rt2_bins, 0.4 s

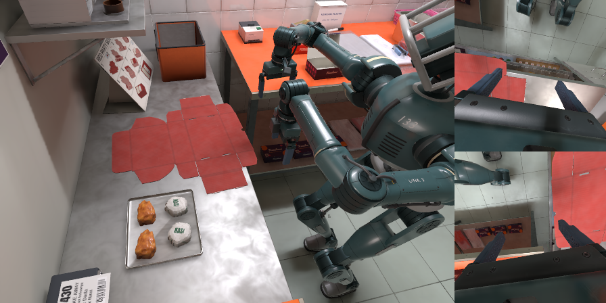R 358 -311 1010, -1 -1 -100, 99 15 -1, 110. L 414 -47 978, 0 0 -100, 0 100 0, 110. Base. Camera 705 540 1588, -14 -69 -71, -99 17 3

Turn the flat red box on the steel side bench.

0 135 131 125 131 125 114 0 123 130 127 122 127 148 0 128 128 128
